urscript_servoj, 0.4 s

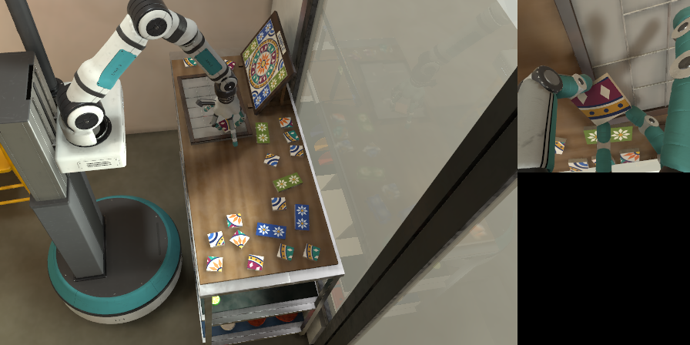R joints -17 37 114 1 25 -9, 535 148 87, 7 3 -100, 90 43 8, 54, tips 0 -34 146, 100 -32 139, 21 29 146, -21 28 147, -100 -32 139. Torso joints 745. Base. Camera 313 -1005 1539, 17 52 -83, 98 -18 9
servoj([-0.2969, 0.6434, 1.9823, 0.0156, 0.4381, -0.1600])
rq_move(168)
set_thumb([0.000, -0.034, 0.146])
set_index([0.100, -0.032, 0.139])
set_middle([0.021, 0.029, 0.146])
set_ring([-0.021, 0.028, 0.147])
set_little([-0.100, -0.032, 0.139])
set_torso([0.745])
set_base([0.000, 0.000, 0.0000])

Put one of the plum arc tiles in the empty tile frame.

servoj([-0.4620, 0.7990, 1.7320, -0.0600, 0.5087, 0.3659])
rq_move(192)
set_thumb([0.000, -0.030, 0.145])
set_middle([0.020, 0.027, 0.146])
set_ring([-0.019, 0.025, 0.146])
set_base([0.000, 0.000, -0.0004])
